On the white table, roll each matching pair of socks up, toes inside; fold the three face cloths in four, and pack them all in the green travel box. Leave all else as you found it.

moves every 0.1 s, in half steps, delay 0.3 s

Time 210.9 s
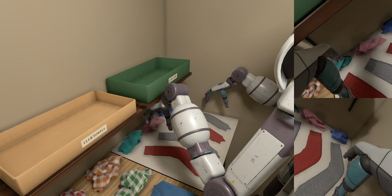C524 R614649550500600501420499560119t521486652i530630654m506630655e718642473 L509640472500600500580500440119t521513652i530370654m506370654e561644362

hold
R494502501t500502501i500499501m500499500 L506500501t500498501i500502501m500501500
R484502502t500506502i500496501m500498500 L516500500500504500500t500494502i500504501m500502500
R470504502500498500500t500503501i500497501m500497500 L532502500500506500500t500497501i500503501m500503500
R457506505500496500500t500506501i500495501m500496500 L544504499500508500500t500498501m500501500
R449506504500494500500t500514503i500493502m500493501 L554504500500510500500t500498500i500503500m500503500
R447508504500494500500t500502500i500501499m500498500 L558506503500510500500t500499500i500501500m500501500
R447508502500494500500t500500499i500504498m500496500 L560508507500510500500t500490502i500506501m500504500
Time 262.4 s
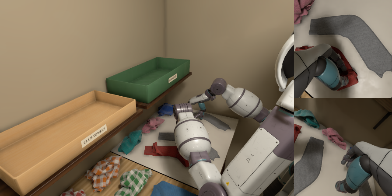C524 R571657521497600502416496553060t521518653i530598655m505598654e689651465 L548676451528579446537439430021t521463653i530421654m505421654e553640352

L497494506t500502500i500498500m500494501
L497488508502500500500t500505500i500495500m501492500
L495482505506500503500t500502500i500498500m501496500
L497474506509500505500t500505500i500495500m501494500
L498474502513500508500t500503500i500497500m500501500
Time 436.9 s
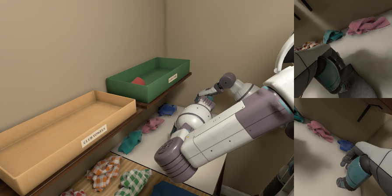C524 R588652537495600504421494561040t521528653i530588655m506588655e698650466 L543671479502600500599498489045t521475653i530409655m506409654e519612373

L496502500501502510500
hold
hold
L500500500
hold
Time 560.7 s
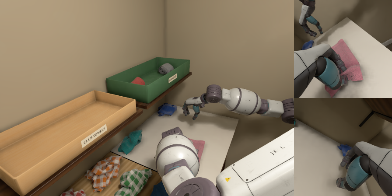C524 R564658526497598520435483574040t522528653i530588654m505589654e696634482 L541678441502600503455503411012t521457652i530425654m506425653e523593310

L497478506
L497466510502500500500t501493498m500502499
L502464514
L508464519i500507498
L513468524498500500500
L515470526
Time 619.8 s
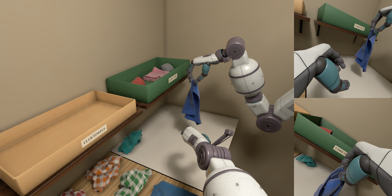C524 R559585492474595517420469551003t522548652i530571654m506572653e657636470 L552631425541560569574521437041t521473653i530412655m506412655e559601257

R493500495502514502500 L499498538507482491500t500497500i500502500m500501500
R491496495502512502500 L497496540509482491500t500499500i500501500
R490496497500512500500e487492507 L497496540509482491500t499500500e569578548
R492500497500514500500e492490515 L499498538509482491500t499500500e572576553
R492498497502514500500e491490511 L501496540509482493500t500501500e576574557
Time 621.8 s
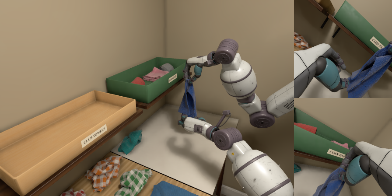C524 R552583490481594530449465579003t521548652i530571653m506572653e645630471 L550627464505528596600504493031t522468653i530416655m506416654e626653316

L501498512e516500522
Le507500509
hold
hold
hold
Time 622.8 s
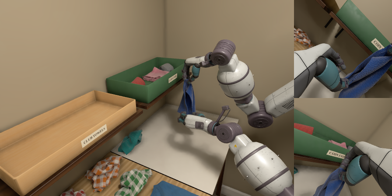C524 R551583489483593531454464582003t521548652i530571653m506572653e642630470 L550627470497524597600500503031t522468653i530417655m506416654e631654324

hold
hold
hold
hold
hold
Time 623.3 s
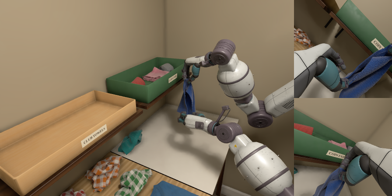C524 R551583490483593531454464582003t521548652i530571653m506572653e642629470 L550627470497524597600500503031t522468653i530417655m506416654e631654324

hold
hold
hold
hold
hold
L502508500502496500500e510500499
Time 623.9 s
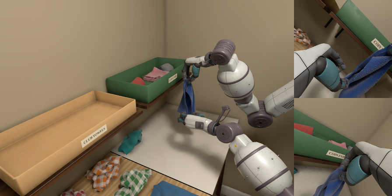C524 R551583490483593531454464582003t521548652i530571653m506572653e642629470 L550627470497524597600500503031t522468653i530417655m506416654e631654324

L506514501506496501500e515500496
L506514501504496498500e494500485
Le461500475
Le435498468
Le430496465
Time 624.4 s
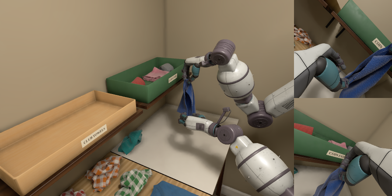C524 R551583490483593531454465582003t521548652i530571653m506572653e642630470 L551629470495522597600500505031t522468653i530417655m506416654e632654323

Le427494467
R500500500 Le423492469
L502502500t500501500i500499500m500499500e429490471
L506514503506498501500e480496485
L509526505512494501500i500498500e528504501
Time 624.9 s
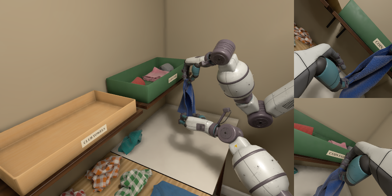C524 R551583490483593531454464582003t521548652i530571653m506572653e642629470 L550629470495522597600500506031t522468653i530417655m506416654e615653315

L515536508514492502500t500501500i500499500m500499500e553508510
L515534512514490502500e554508517
L512530518516490502500e567506530
L510530519516492502500e584504542
L506528519512494501500e574502541
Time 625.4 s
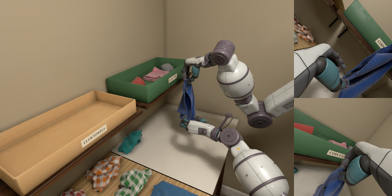C524 R551583490483593531454464582003t521548652i530571653m506572653e642630470 L552634471490514599599500511034t521469653i530415655m506415654e619653315

L504520517510496501500e547502532
L501510510e520500518
Le507500507
hold
hold
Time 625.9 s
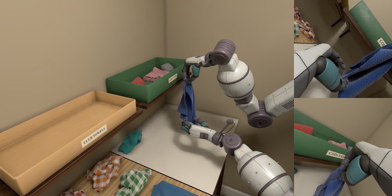C524 R551583490483594531454465582003t521548652i530571653m506572653e642630470 L554640475485504599599500515034t521469653i530415655m506415654e633654323

hold
hold
hold
hold
hold
hold
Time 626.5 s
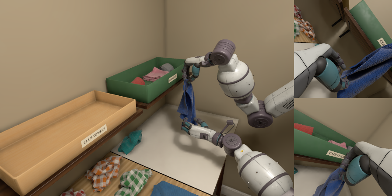C524 R551583490483593531454464582003t521548652i530571653m506572653e642630470 L554640475485504599599500515034t521469653i530415655m506415654e633654323

hold
hold
hold
hold
hold
hold
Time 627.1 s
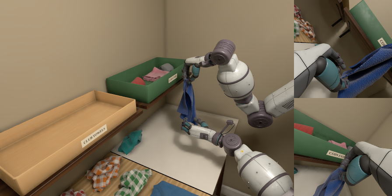C524 R551583490483593531454464582003t521548652i530571653m506572653e642630470 L554640475485504599599500515034t521469653i530415655m506415654e633654323

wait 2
L496500504
L491500507
L484500512
L480502516e482502516
L478500518e478502518
L478500518e478502518
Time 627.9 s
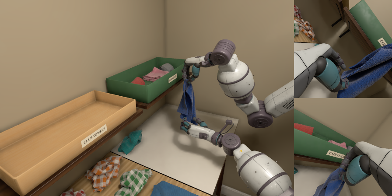C524 R551583489483593531454464582003t521548652i530571653m506572653e642630470 L552640477485503599599500515034t521469653i530415655m506415654e632654325

L478500518500498500500e480502518
L480502516
L482500514
L487500511
hold
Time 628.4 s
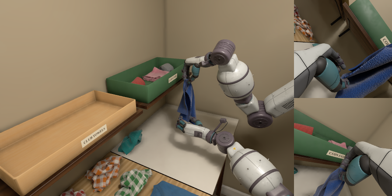C524 R551583490483593531454464582003t521548652i530571653m506572653e642630470 L547640481484503599599500516034t521469653i530415655m506415654e627654329

hold
L500498500
hold
hold
hold
hold
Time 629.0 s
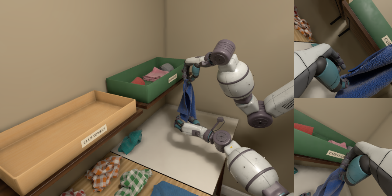C524 R551583489483593531454464582003t521548652i530571653m506572653e642630470 L545640483484503599599500516034t521469653i530415655m506415654e625654331

L497500506500502500500t500498500
L495500511i500502500m500502500
Li500501500m500501500
Lt500495499i500503500m500502500
Lt500498500m500502500
Lt500497500m500501500
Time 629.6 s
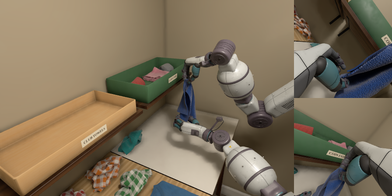C524 R551583490483593531454464582003t521548652i530571653m506572653e642630470 L544640484485503599599500515031t522467653i530416655m506416654e624654332

Lt500501500m500501500
Lt500499500i500502500m500501500
L500500498t500495499i500504499m500502499
L502500496t500498500i500503500m500503500
L503500494t500497500i500503500m500504500
Lt500498501i500503501m500504501
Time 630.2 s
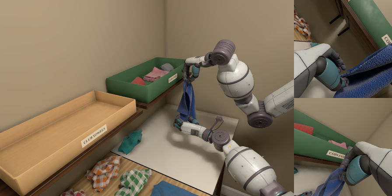C524 R551583490483593531454464582003t521548652i530571653m506572653e642630470 L544640484485503599599500515025t522464653i530420654m506418654e624654332

L500498496t500497500i500504500m500504500
L500500496t500496500i500505500m500505500
L503500494t500499500i500501500m500501500
Lt500496499i500503499m500501499
L502498496t500491498i500506498m500502499
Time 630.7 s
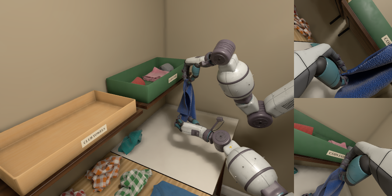C524 R551583490483593531454464582003t521548652i530571653m506572653e642630470 L545640483485503599599500515015t522460653i530425655m506424654e625654331

L500500496t501489497i500508498m500504499
hold
Lt500494498
L500500498i500504498m500502499
Lt500494498
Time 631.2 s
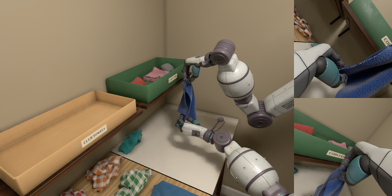C524 R551583490483593531454464582003t521548652i530571653m506572653e642630470 L545640482485503599599500515002t522452652i530431653m506428653e625654330

Li500505499
Lm500501500
hold
Lt500494498
hold
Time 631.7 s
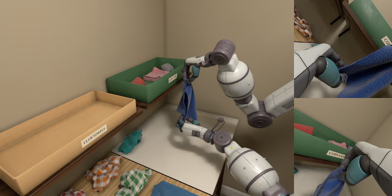C524 R551583490483593531454464582003t521548652i530571653m506572653e642630470 L545640482485503599599500515001t522452651i530431654m506430653e625654330

Lt501493498i499505498m500501500
hold
hold
hold
Li500506498
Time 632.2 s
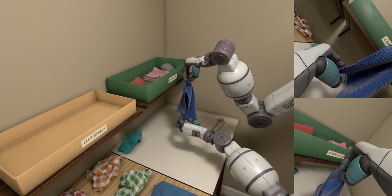C524 R551583490483593531454464582003t521548652i530571653m506572653e642630470 L545640482485503599599500515000t522451651i530431654m506431653e625654330

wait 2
L495494491496504502500
R502502500 L490490481490508501500
R504504500500498500500 L482482468482514502500
R504506500500496500500 L480476461477520503500
R504504502500494500500 L479472457473522505500e328454407
R504504502500494500500 L481474459473522505500e331440413
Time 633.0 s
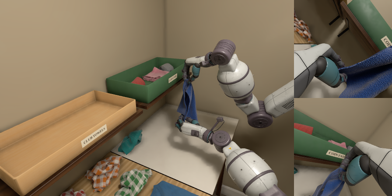C524 R551583490482593531454464581003t521548652i530571653m506572653e643630470 L544638479489510599599501510000t522451651i530431654m506431653e614653322

R506506503 L480474461473522505500e340430425
R508510503500496500500 L482474464475524505500e353422434
R506510503500494500500 L482472466475524505500e362414443
R506506503500494500500 L481470470477522505500e371408452
R506506503500494502500 L485468472477522505500e380404462
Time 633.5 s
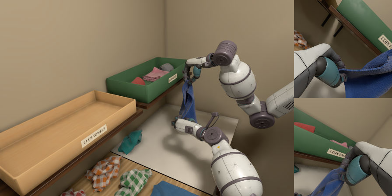C524 R552585490481593530451464579003t521548652i530571653m506572653e646631471 L539632468506531595599506492000t522452652i530431654m506431653e575639303

R506508503500494502500 L487470476477522505500
R506510503500494502500 L486468478477524505500
R506508503500492500500 L486468482477522507500
R506510503498492500500 L488466482479522510500
R508510503498492502500 L490464485478522512500
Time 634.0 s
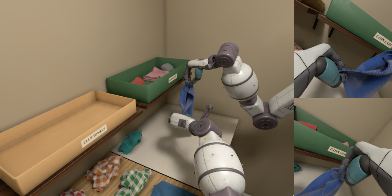C524 R553587490479593529447464577003t521548652i530571653m506572653e651633471 L536626462521548585596507473000t522452652i530431654m506431653e548617294

R508510503496492504500 L490464485478522514500
R508512503496490504500 L490462485478522516500
R506512503496490504500 L492464485478522518500
R508512503496490504500 L491462487478522519500e451420504
R508512503493490505500 L493464491480520520500e457426509
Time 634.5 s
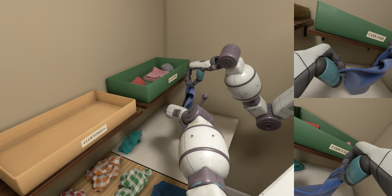C524 R555590491476594525442465573003t522548652i530571653m506572653e656635471 L534618457528566570588510454000t522452652i530431654m506431653e531596292

R508512503493490505500 L493462491480520520500
R506514503493490505500 L497464492480520520500
R506514503494492503500 L497464494482518520500
R504514500494492503500 L497466494484518520500
R504514500494492503500 L496466496484516520500
